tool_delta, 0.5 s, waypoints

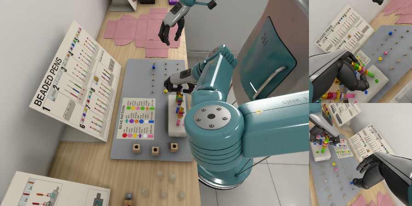R 67 448 605, 0 100 0, -88 0 -47, 27, tips 15 26 124, 23 68 126, 6 68 125. L 89 543 407, 0 100 0, 99 0 -17, 18, tips 17 -24 106, 17 -70 107, 6 -44 74. Base. Camera 660, -1 84 55, 100 1 0

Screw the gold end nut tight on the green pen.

R500500500500500500501t500500500i500500500m500500500 L500500500500500500490t501495500i501510500m500500500
